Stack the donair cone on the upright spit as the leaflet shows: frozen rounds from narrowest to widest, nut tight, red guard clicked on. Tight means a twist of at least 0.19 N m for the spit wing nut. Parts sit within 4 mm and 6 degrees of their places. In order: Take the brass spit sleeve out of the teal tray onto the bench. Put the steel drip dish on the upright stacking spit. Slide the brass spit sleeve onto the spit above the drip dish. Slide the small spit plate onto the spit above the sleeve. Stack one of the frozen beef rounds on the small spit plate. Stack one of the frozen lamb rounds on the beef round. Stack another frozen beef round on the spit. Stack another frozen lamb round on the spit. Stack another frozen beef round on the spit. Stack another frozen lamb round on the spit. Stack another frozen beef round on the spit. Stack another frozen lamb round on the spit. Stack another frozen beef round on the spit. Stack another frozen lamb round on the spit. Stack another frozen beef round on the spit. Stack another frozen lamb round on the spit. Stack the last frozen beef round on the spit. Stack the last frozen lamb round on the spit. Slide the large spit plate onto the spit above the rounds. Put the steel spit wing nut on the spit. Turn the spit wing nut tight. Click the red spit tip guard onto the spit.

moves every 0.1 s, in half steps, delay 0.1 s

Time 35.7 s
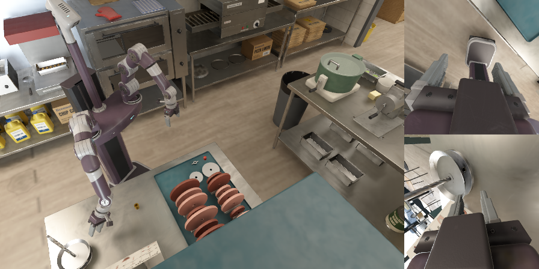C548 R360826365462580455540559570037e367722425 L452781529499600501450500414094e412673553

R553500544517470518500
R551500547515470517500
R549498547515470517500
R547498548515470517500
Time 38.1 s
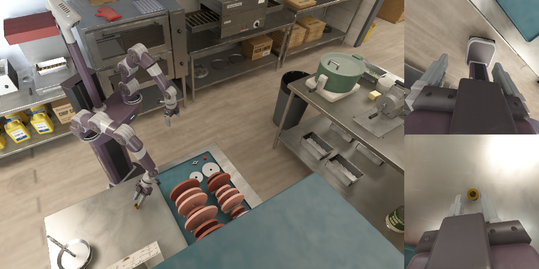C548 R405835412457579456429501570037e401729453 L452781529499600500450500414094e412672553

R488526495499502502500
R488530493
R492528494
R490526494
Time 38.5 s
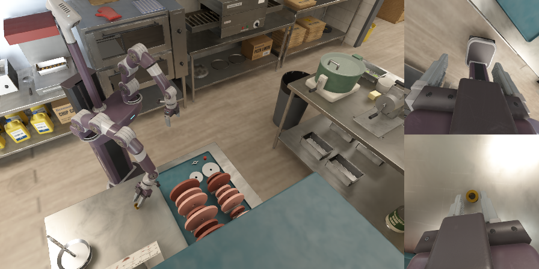C548 R403841411456578456430500571037e401735452 L453781529499600500450500414094e412673553

R491522496
R495514497
hold
hold
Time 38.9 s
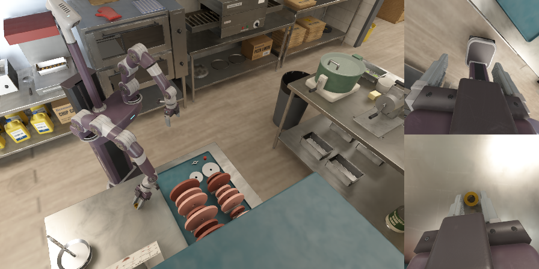C548 R402845410456578456430500571037e401739451 L453781529499600500450500414094e412673553

R499498502500500500463
hold
hold
hold
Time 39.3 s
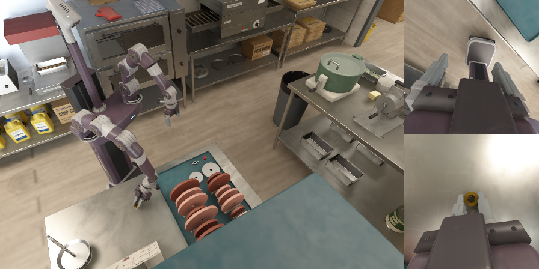C548 R402845410456578456430500571027e401739451 L453781529499600500450500414094e412673553

R498492500
R498460499
R497428495
R484412479502502500500
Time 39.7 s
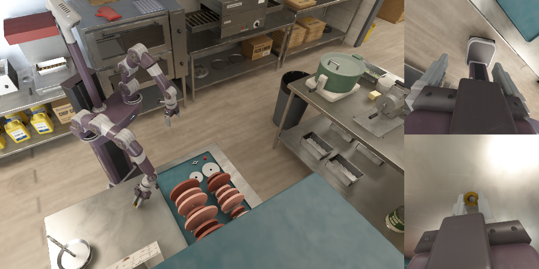C548 R402837409456579456429500571027e400731451 L453781528499600501450500414094e412673553

R469412460504502499500
R459418445503502497500
R455422437501504498500
R452424436502504500500
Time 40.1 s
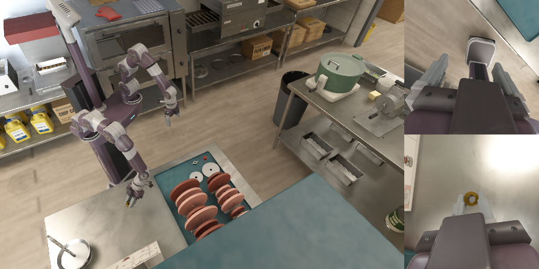C548 R394820398458581459431500572027e391714444 L452781529499600500450500414094e412673553

R451426436502502500500
R449428437502502500500
R449426439502502500500
R447426439
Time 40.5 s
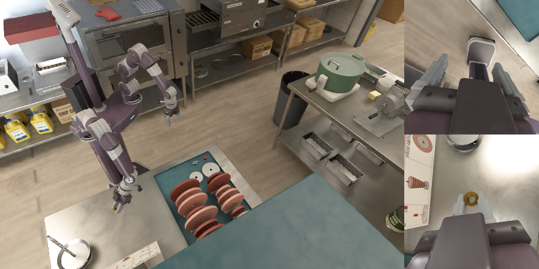C548 R383804384458582461431500573027e379703438 L452781528499600500450500414094e412673553

R445428440500500498500
R443430440
R444428442
R442428443
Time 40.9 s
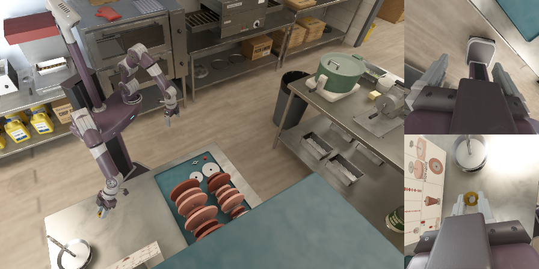C548 R371789370459583461431500573027e368695436 L452781528499600500450500414094e412673553

R440428443498498500500
R438428446
R439430448499498502500
R437430448497496503500
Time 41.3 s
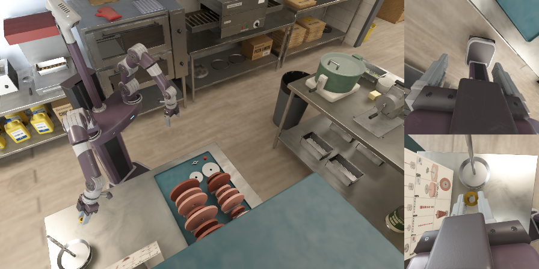C548 R358774357460582460430500571027e358690434 L452781528499600500450500414094e412673553

R435428449497496503500
R433428449497496503500
R434430451495496503500
R434432453495496505500
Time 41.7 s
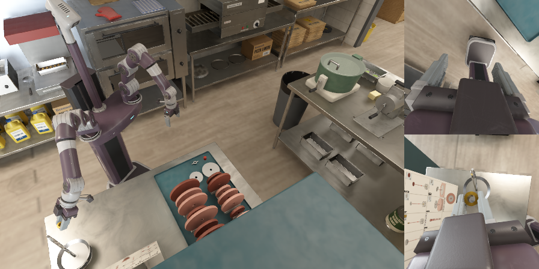C548 R343759345460581457428501569027e349688432 L452781528499600501450500414094e412673553

R435440457497496505500
R456484472497498503500
R479524489
R493526498
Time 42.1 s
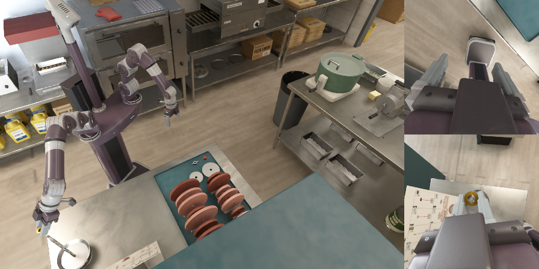C548 R334754339459579455426500568027e345689430 L452781528499600501450500414094e412673553

R500508502
hold
R500496506500498500500
R499496504
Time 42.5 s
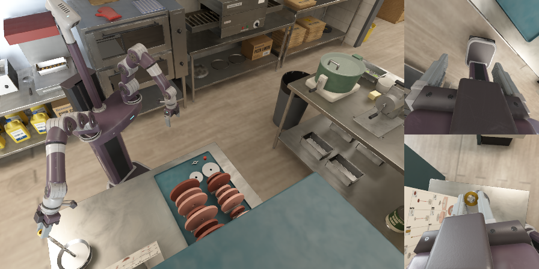C548 R334756338459579454426500567027e345690429 L452781528499600501450500414094e412673553

hold
R500500502
R501514504498500500500
R501530506497500503500
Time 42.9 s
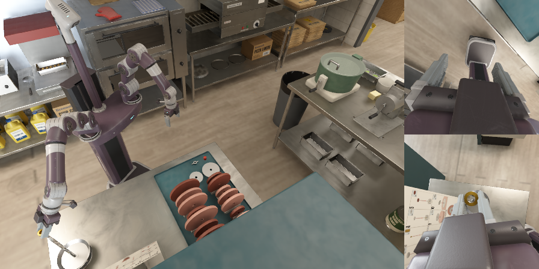C548 R334758338459579454426500567027e345691429 L452781528499600501450500414094e412673553

R501538506
R499544504
R499564504
R499582504
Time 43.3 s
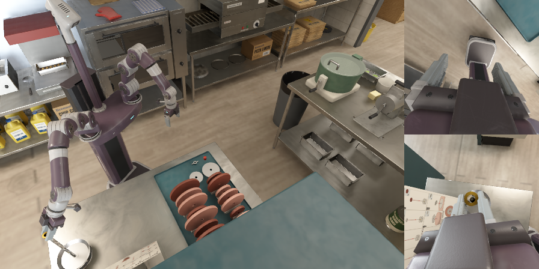C548 R334769338457578454426500567027e346695426 L452781528499600501450500414094e412673553

R499596504
R499604504
R501608504
R501608504
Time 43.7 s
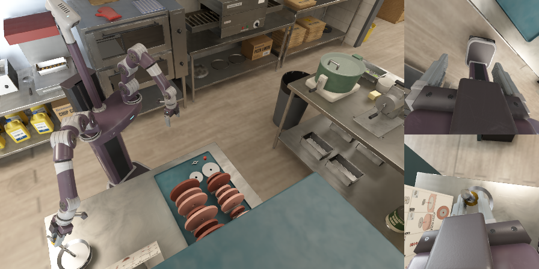C548 R334792338457578454426500568027e348707419 L452781528499600501450500414094e412673553

R499606504
R499606504
R500606506
R501602504
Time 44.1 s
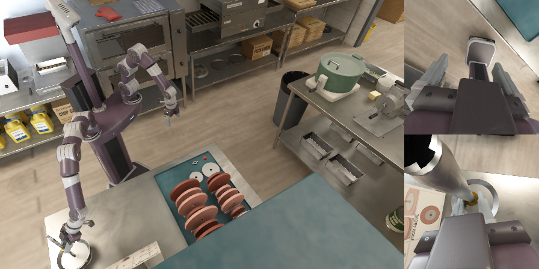C548 R334817338457578454426500568027e349724414 L452781528499600500450500414094e412673553

R501588504
R499570504
R499552504
R499540504
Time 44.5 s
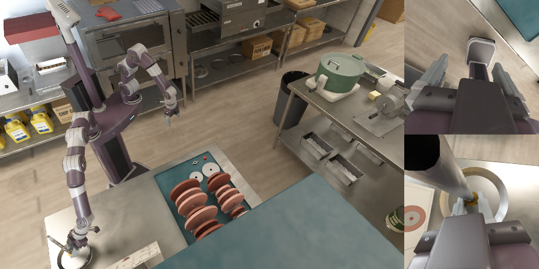C548 R334833338457578454426500568027e349739412 L452781528499600501450500414094e412673553

R499522504
R499506504
hold
hold
